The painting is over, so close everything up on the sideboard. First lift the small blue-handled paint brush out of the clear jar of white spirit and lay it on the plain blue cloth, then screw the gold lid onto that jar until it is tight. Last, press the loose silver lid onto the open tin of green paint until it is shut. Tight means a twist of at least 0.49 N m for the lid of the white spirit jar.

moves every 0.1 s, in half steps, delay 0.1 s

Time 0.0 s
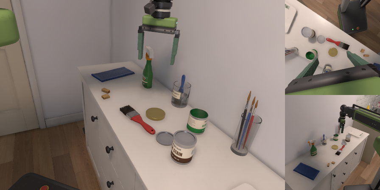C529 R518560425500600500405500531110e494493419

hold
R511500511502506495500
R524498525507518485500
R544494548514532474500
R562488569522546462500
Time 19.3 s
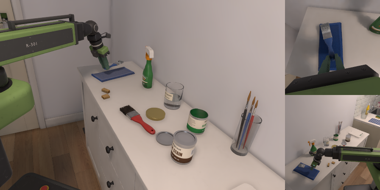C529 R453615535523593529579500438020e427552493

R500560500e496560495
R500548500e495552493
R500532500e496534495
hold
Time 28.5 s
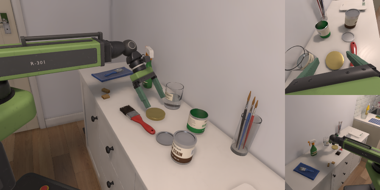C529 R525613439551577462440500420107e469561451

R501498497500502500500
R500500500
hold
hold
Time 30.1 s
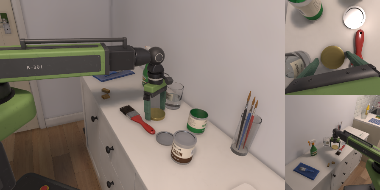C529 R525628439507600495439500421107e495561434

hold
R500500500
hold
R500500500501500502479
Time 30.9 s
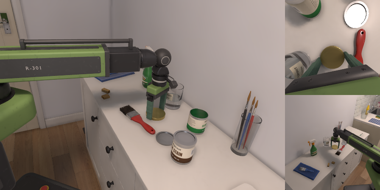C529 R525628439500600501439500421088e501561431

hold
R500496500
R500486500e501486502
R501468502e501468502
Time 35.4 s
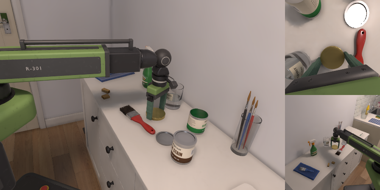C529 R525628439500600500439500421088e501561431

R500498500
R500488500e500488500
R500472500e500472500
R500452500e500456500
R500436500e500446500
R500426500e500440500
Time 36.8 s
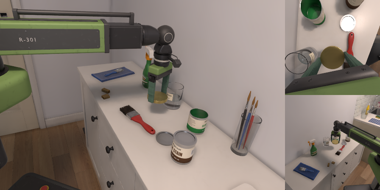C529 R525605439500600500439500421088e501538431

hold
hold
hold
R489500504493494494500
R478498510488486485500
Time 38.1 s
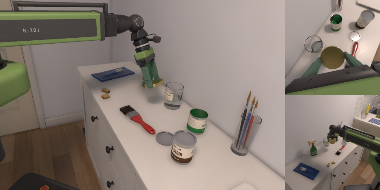C529 R522595453541589480467494406088e473535453

R514450576485474467500
R508462555491482476500
R506476532494488485500
hold
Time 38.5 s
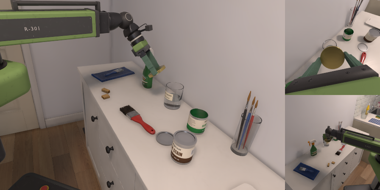C529 R524586467561577480481489402088e464535464

hold
R501500502500500500500
hold
hold
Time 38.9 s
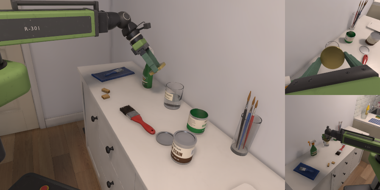C529 R525585468564574480483488402088e463535465

R512508498502500506500
R526518495504500511500
R543530490505500519500
R556536485507500525500
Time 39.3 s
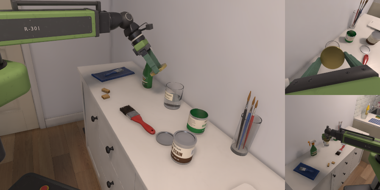C529 R527586468561577481484489402088e465535465

R559538482508500527500
R558536478510500526500
R556538479510500533500
R555542481512500536500
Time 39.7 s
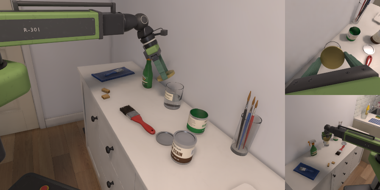C529 R535591466551585484485491402088e481535462

R549538484512500536500
R542532486510500533500
R533518490507500523500
R527510492506500515500
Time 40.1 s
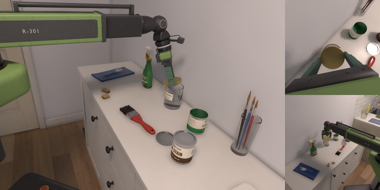C529 R543598463534594490486494401088e499535458

R519508495505500513500
R516510496506500517500
R509512496506500521500
R507514497507500525500
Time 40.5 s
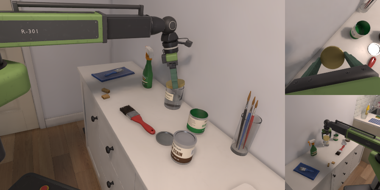C529 R547600462523597493487496401088e508535455

R504512499508500527500
R502508499509500529500
R502504499508500527500
R502502499506500521500
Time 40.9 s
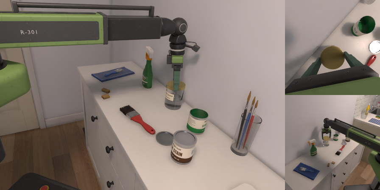C529 R548602461508600497487499401088e518535453

R501500502505500513500
hold
hold
R500500500
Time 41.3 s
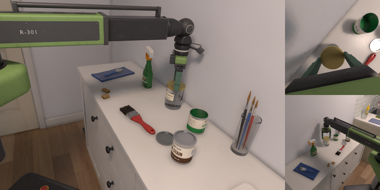C529 R548602461500600500487500401088e525535452

hold
hold
R500502500
R500508500
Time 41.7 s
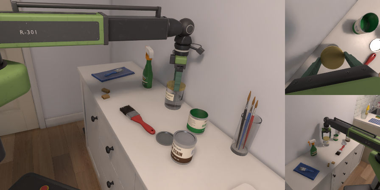C529 R548602461500600500487500401088e525535452

R500512500
hold
hold
hold
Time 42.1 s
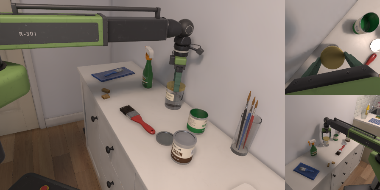C529 R548602461501600500487501401088e525536452

R500506500499500503500
hold
hold
hold
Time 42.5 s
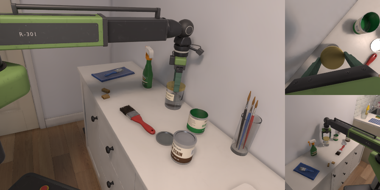C529 R548603461501600501487501401088e525536452

hold
R500506500
hold
hold
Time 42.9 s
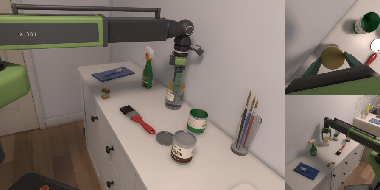C529 R548603461501600501487501401088e525536452

hold
hold
R500504500499538503500
R500504500499576503500
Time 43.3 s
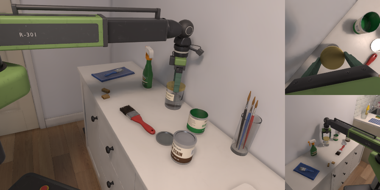C529 R548603461501600501487501401088e525537452

R500504500499608503500
R500502500499620503500
R500502500499624503500
R500502500501624502500
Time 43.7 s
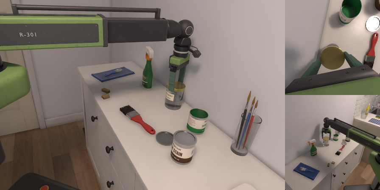C529 R548603461501600500436501423088e525537452

R500502500501626502500
R500502500501620502500
R500502500501588502500
hold
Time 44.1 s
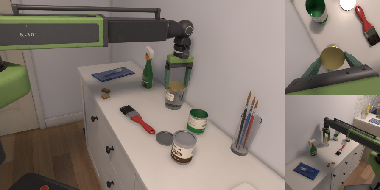C529 R548603461501600500402501479088e525536452

hold
hold
hold
hold
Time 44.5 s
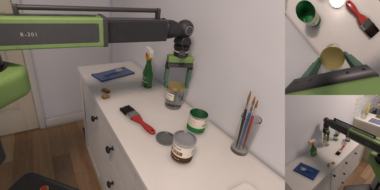C529 R548603461501600499400501493088e525536452

R500502500
R500504500
R500506500
hold
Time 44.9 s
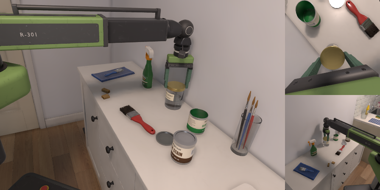C529 R548603461501600500400501493088e525536452

hold
hold
hold
hold
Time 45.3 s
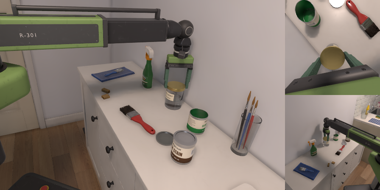C529 R548604461501600500400501493088e525537452

R500504500499544503500
R500504500499586503500
R500504500501622502500
R500504500501634502500
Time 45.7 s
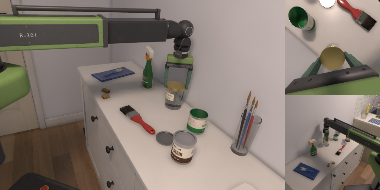C529 R548604461501600500402501519088e525537452

R500504500501638502500
R500504500501638502500
R500504500501640502500
R500502500501640502500
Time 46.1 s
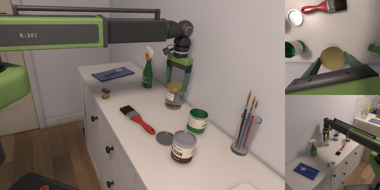C529 R548604461501600500434501575088e525537452

R500502500501640502500
R500502500503640501500
R500502500503640501500
R500502500503640501500
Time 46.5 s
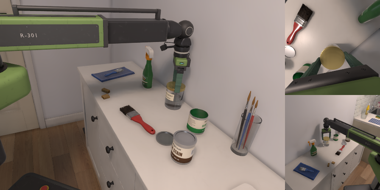C529 R548604461501600499505501600088e525537452

R500502500503638501500
R500502500503632501500
R500502500502596499500
R500500500502556499511
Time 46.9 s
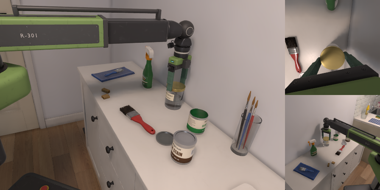C529 R548604461500600499572501569088e525537452

hold
hold
hold
hold
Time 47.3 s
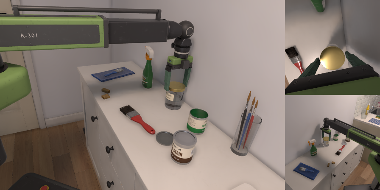C529 R548604461500600500587500550099e525537452

hold
hold
R500492500e500492500
R500478500e500478500
R500468500e500470500
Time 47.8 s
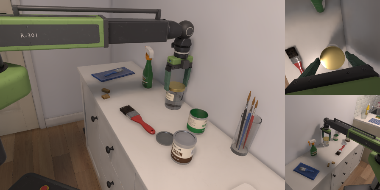C529 R548604461500600500587500550099e525537452

R500470500e500472500
hold
hold
hold
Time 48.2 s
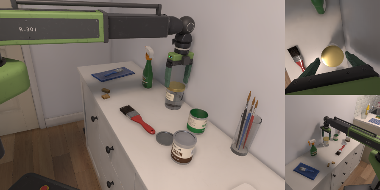C529 R548599461500600500587500550099e525532452

hold
R500500500500464500461
R500500500500428500500
R500500500500398500500
R500500500500390500500
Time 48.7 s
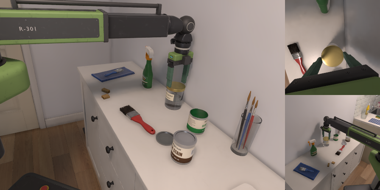C529 R548599461500600500578500562076e525532452

R500500500500398500500
R500500500500416500500
R500500500500444500500
hold
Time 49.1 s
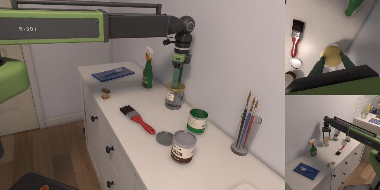C529 R548599461500600500532500595060e525532452

hold
hold
hold
hold
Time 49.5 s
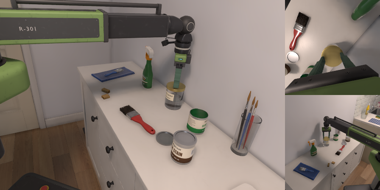C529 R548599461500600500520500598060e525532452

R500502500
R500508500e500508500
R500512500e500512500
hold
R500506500
hold
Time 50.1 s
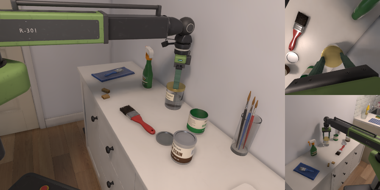C529 R548601461500600500520500598060e525534452

hold
R501502502500536500500
R503502501500574500500
R503502501500604500500
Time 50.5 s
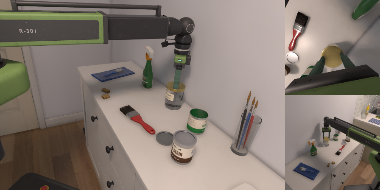C529 R548601461500600500520500598060e525534452

R503502501500616500500
R503502501500620500500
R503502501500614500500
R503502501500584500500
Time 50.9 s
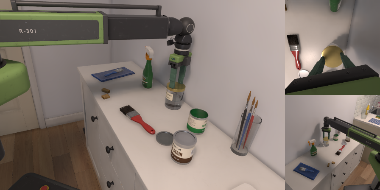C529 R548601461500600500573500568060e525534452

R503502501500548500500
hold
hold
hold
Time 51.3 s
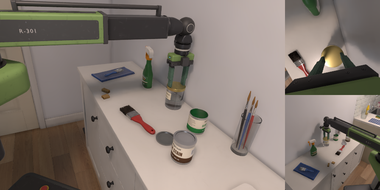C529 R548601461500600500592500539060e525534452

hold
R501504502
hold
R501506502
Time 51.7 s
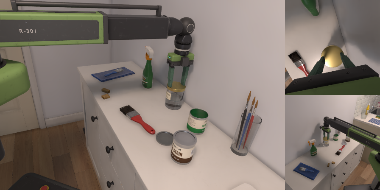C529 R548601461500600500593500537060e525534452

hold
hold
hold
R503506501500524500500
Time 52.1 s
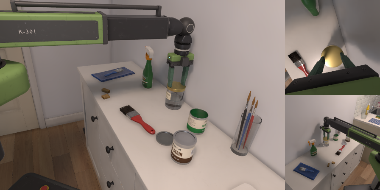C529 R548601461500600500593500537060e525534452

R503506503500546500500
R505506502500566500500
R506506504500568500500
R506506504500552500500
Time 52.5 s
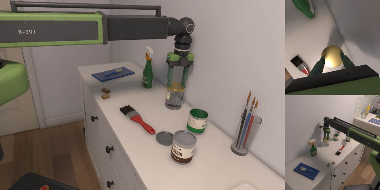C529 R548601461500600500598500520060e525534452

hold
hold
hold
hold
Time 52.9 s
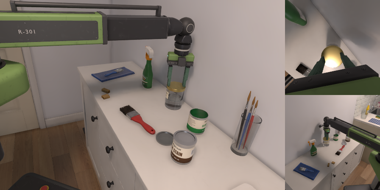C529 R548601461500600500600500500060e526534452

R505504502
R505496502e499490498
R505484502e499478498
R505472502e500468500
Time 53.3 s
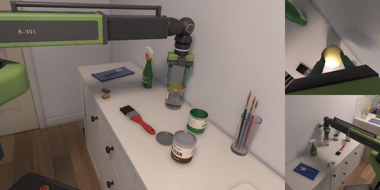C529 R548601461500600500600500500060e525534452

R503470501e500468500
hold
hold
hold
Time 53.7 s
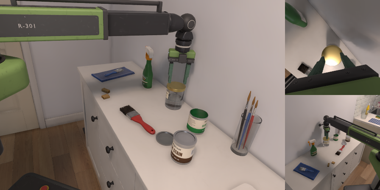C529 R549597461500600500600500498060e525530452

hold
R495498474493494494509
R490498444485484489517
R481492405472474483500
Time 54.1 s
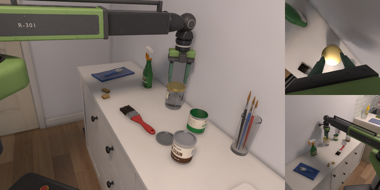C529 R549597461501600499600499498061e525530452

R476486379464466477510
R472478363457460476500
R468470358451460478508
R465460357448460481500
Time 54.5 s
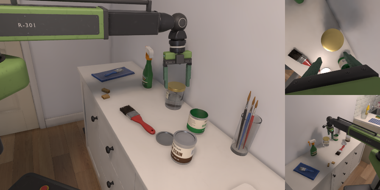C529 R545595444513598484598489516085e513530445

R464450360446460482500
R461442363445462484500
R459436368444464487500
R458436383447470490500
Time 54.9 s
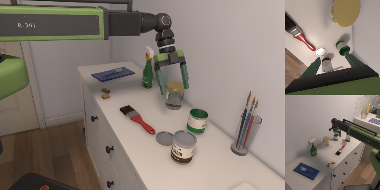C529 R540589421529588462590487541093e497530437

R463438401452474492503
R469448424462480495500
R478460446471486498500
R488474468482492498500
